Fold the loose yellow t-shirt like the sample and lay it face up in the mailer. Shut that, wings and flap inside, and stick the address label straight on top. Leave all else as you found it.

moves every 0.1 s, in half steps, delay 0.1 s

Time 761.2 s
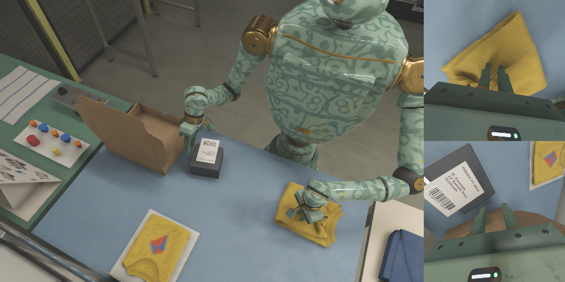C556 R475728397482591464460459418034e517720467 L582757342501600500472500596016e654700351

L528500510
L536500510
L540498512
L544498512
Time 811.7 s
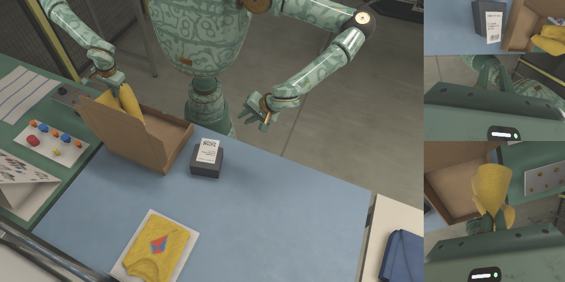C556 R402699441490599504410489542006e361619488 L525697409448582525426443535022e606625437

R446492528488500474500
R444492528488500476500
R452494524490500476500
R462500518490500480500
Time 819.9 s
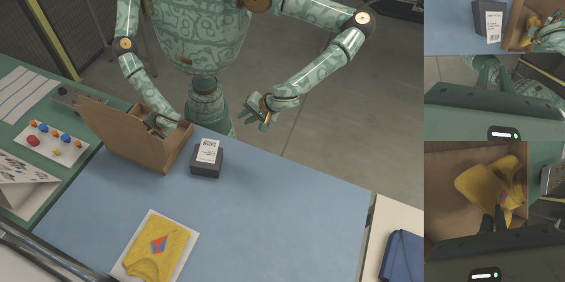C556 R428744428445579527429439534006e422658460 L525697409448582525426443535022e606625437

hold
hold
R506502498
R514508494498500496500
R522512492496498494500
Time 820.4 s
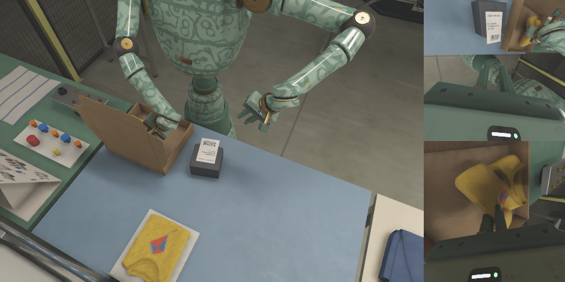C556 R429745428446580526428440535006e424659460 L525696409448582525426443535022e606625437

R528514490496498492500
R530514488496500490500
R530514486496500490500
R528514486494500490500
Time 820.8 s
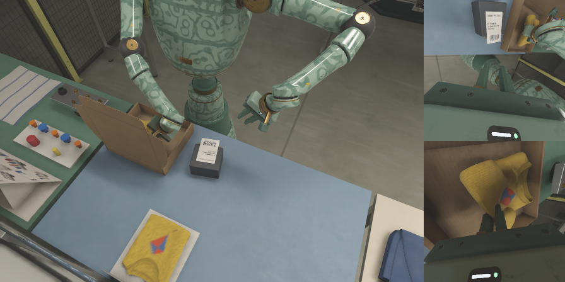C556 R435748425451584524424445536006e429661461 L525696409448582525426443535022e606625437

R526512488494500490500
R526510488494500490500
R524510488496498490500
R524508488496498490500
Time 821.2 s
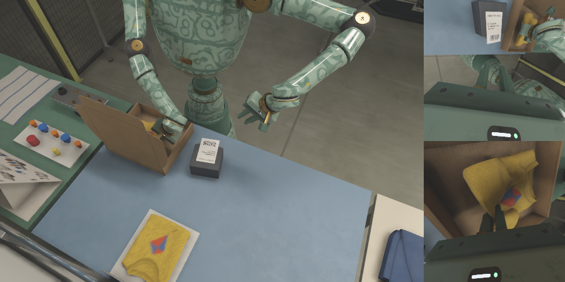C556 R441751422457588521420452537006e433662462 L525696409448582525426443535022e606625437

R524508490494500492500
R524508490494500492500
R522506490494500490500
R518504492496500492500
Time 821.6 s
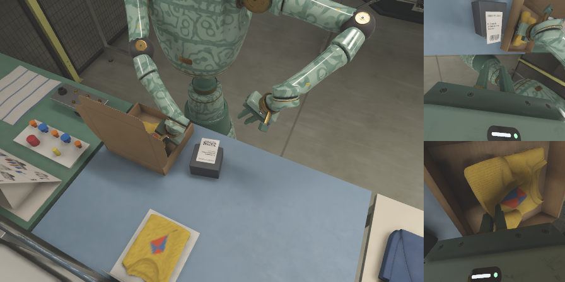C556 R446752420463591517417459539006e435662462 L525696409448582525426443535022e606625437

R512502494498500494500
R508502498498500496500
hold
hold
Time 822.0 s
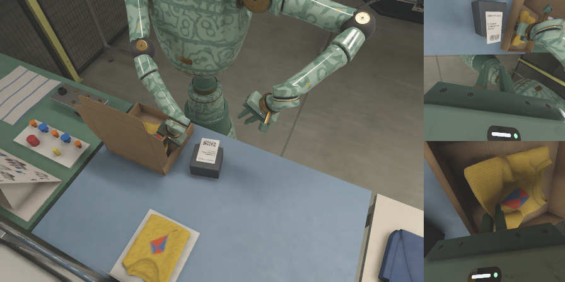C556 R448753419465592516416462540006e436662462 L525697409448582525426443535022e606625437

hold
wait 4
R500498500500500498529
hold
R500500500500500500500
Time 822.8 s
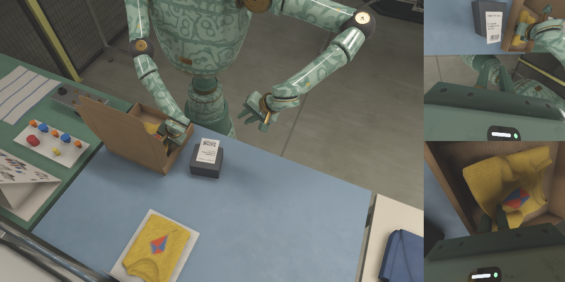C556 R447753419466593516416462540035e435662462 L525696409448582525426443535022e606625437

hold
R502498500
R504492498
R508488496
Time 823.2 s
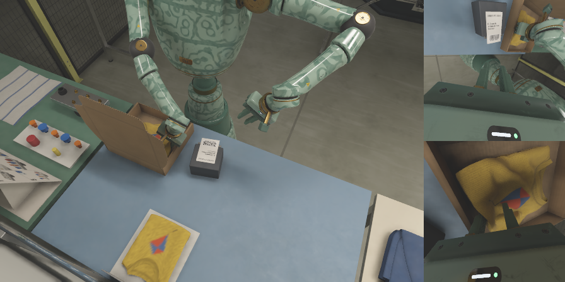C556 R448752419466593516416462540035e435662462 L525696409448582525426443535022e606625437

R512484496
R514478494
R512474494
R512474494
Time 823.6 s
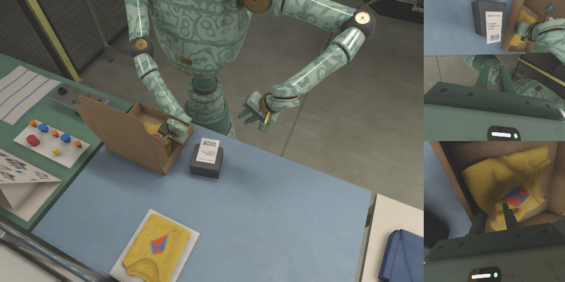C556 R450749418466593516416462539035e436660461 L525696409448582525426443535022e606625437

R510474496
R508476496
R504478498
R504478500
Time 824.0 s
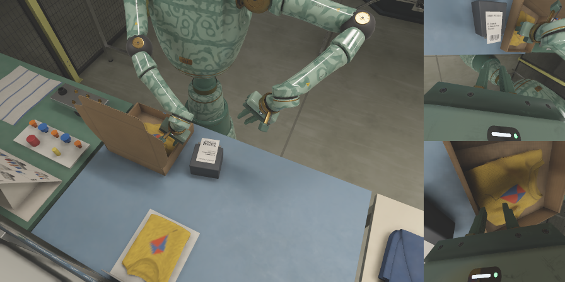C556 R452744417466593516416462540035e434658459 L525696409448582525426443535022e606625437

R504478500
R502480500
R500482500
R500484500500498500500e490484492
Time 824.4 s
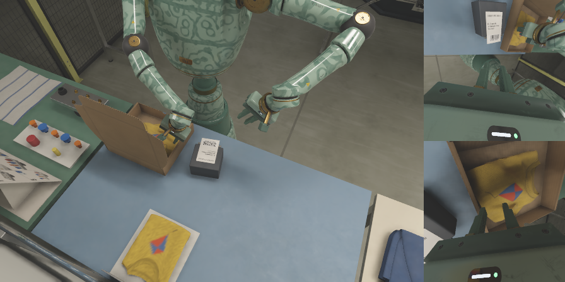C556 R453739417466593516416462540035e432655458 L525696409448582525426443535022e606625437

R500486502500494498500
R498488502500488494500
R494488504500482492500
R486488508500478490500
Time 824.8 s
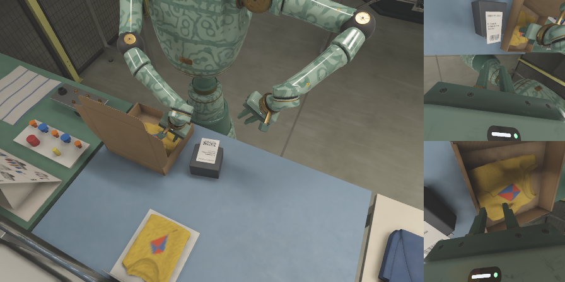C556 R453736417467593514414464536035e428652456 L525697409448582525426443535022e606625437

R482490512500476490500
R478490514500476490500
R476490516498476490500
R474490518498476488500
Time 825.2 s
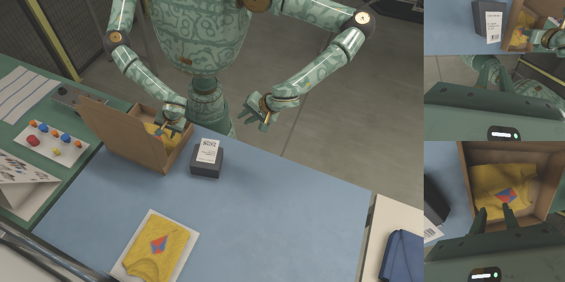C556 R449734419473596507406472518035e412650457 L525696409448582525426443535022e606625437

R472490520500476490500
R470492520500476490500
R472496520500478490500
R472496518500478490500
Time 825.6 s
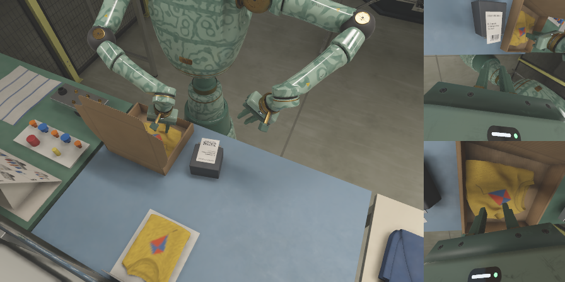C556 R444732422479598502402479502035e402649460 L525696409448582525426443535022e606625437

R474496516500476490500
R474498514500476490500
R476500512498474490500
R478500510498472492500
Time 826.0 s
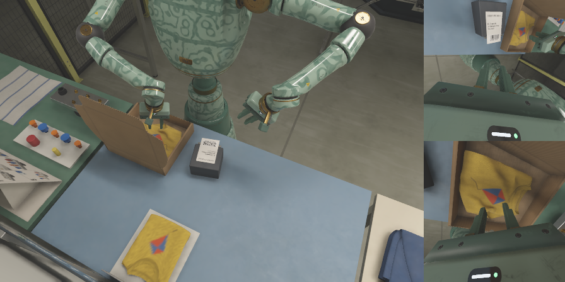C556 R438731426486599498402486485035e392648465 L525696409448582525426443535022e606625437

R480500512498472492500
R480502512498472492500
R478502510498472492500
R478500508498472492500
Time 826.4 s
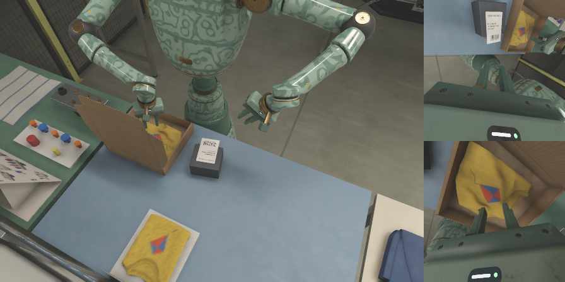C556 R434731428493600494407491465035e384649470 L525696409448582525426443535022e606625437

R480500510498472492500
R480500510496472492500
R480502510496472492500
R480502510498472492500
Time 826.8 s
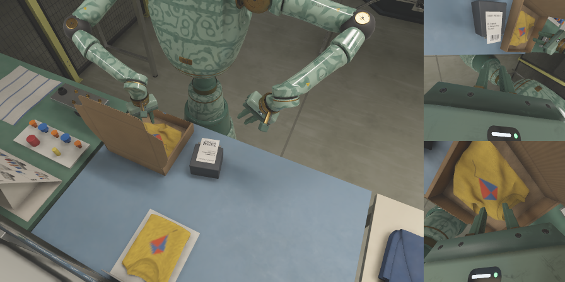C556 R428731430501600491418496443035e376649478 L525696409448582525426443535022e606625437

R480502508498472492500
R480502508498472492500
R480504508498472492500
R480504508496470492500
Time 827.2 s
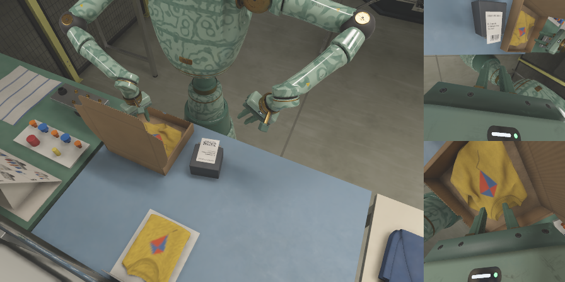C556 R425732432508599490430498429035e372648482 L525696409448582525426443535022e606625437

R480504508496470492500e482492520
R480504508498474492500
R482504506498476494500
R488504504498480496500
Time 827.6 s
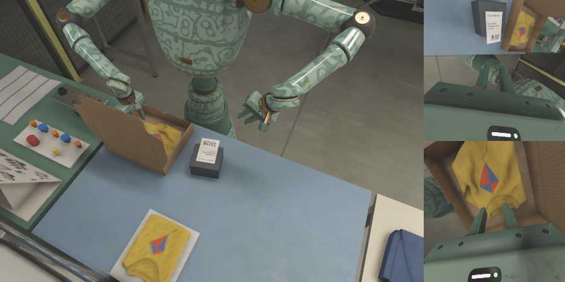C556 R420733433516598491448500415035e368647487 L525696409448582525426443535022e606625437

R490502502498486496500
R494502502500492498500
hold
R500500502
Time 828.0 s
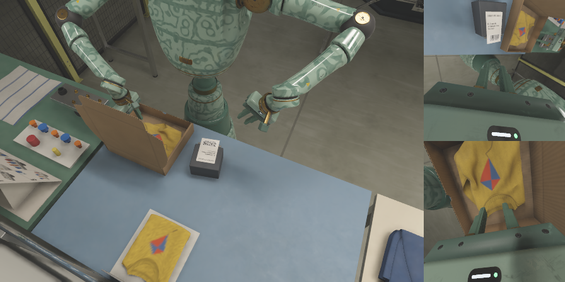C556 R418734434519598491456500410035e367648488 L525696409448582525426443535022e606625437

hold
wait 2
R502498502500500498465 L492502502498504498540
R504498504 L482508502496510498540
R506500508 L472512502496514498540
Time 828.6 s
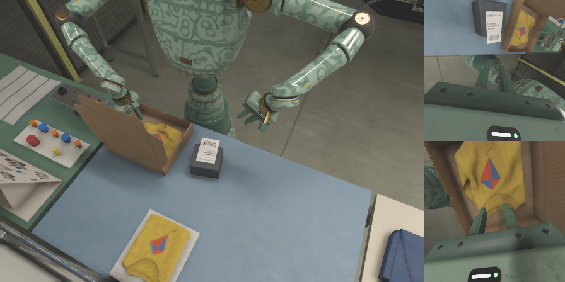C556 R418734434519598492457501410015e367648489 L524697409450583525426444537048e605629437

R508500510 L464516502494518494518
R510500512 L456520502492524492500
R512500512 L448520502490526492500
R512502512 L448522502490526494500
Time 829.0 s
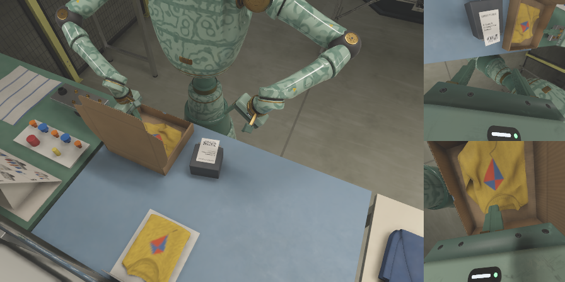C556 R420734436520598492457501410000e367648489 L516701409457586529431448551080e598646433

R514502514 L448522502490528494500
R514500514 L452522504490528492500
R514500514498500500500 L452524504488528492500
R512502512 L452524502488528492500
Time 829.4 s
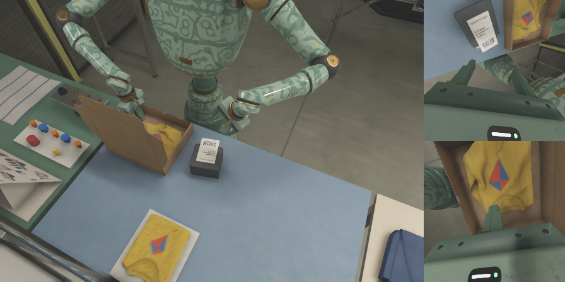C556 R423734439520598492457501410000e367649490 L506705410467589530440455566080e588655428

R514502512 L454522502490528492500
R514502512 L454524504490528492500
R514502512 L456524504490528494500
R514502512 L458524504490528494500
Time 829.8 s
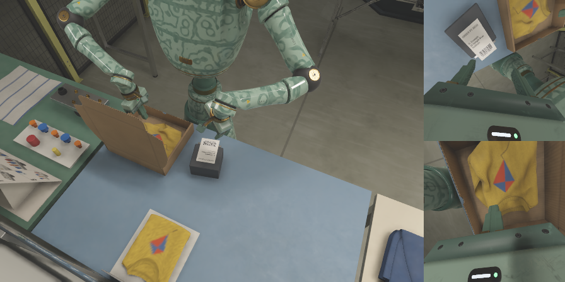C556 R426735441520598491456500410000e367650490 L496711410478593529453464581080e575662423

R514502512 L460524504490528492500
R514502512 L460524504488528492500
R514502510 L462522504488528494500e444522496
R516502510 L462524506490526494500
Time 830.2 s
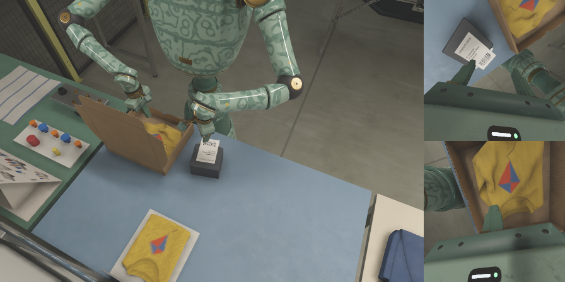C556 R429735444520598491457500410000e368651490 L486717411491597524473474593080e559668419

R516504510 L462524506490526494500
R514504510 L462524506490524496500
R514502510 L464524506492522500500
R514502510 L464524506492522502500
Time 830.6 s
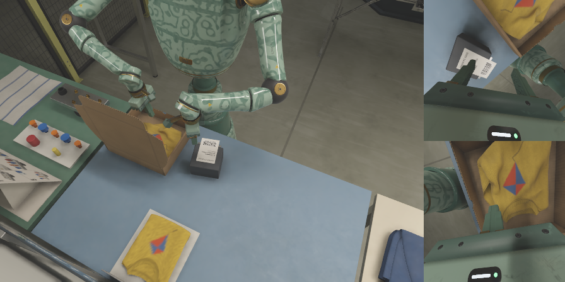C556 R432736446520598491456500410000e369653490 L478722412498598519490481598080e548672419

R516504510 L464526506492522502500
R516506510 L466526506492522502500
R516506510 L466526506492522502500
R516504508 L466526506492522502500
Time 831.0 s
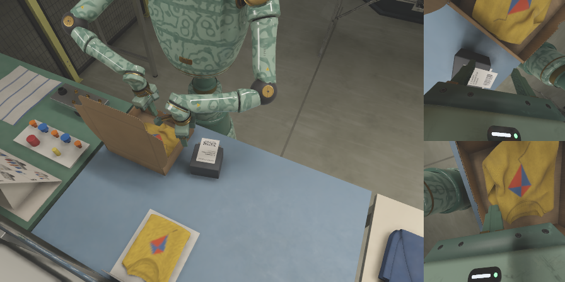C556 R435737448520598491456500410000e370654489 L471727413499599514505486599080e542674421

R516506508 L466524506492522502500
R516506510 L468524506492522502500
R516506508 L470526506490522502500
R516508508 L470528506490522502500
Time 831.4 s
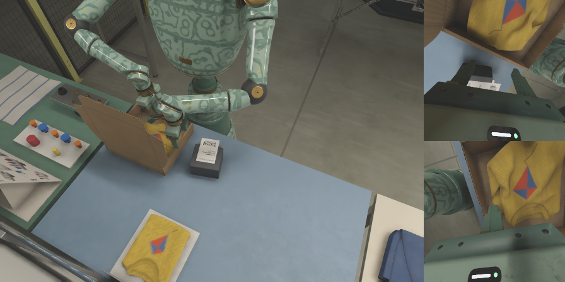C556 R438739449520598491456500410000e371656489 L463733414500600509521491597080e534677424

R516508508 L470526506492522502500
R514506508 L474522506494520502500
R512506506 L478520506494516502500
R510506504 L484514504494512500500
